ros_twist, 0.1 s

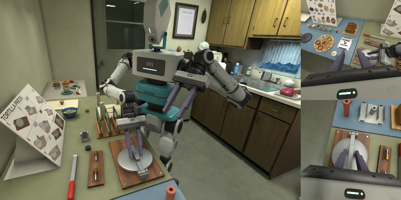R 540 186 902, 29 41 -86, 82 -58 0, 36. L 516 326 1143, 69 -14 -71, -18 -98 1, 50. Base. Camera 1017 520 1398, -80 -46 -37, -52 85 5

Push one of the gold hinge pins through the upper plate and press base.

right_twist: {linear: {x: 0.003, y: -0.063, z: 0.142}, angular: {x: 0.00, y: 0.04, z: 0.00}}
right_gripper: {position: 0.039}
left_twist: {linear: {x: 0.089, y: -0.131, z: -0.091}, angular: {x: -0.59, y: 0.65, z: 0.19}}
left_gripper: {position: 0.036}
cmd_vel: {linear: {x: 0.000, y: 0.000}, angular: {z: 0.00}}
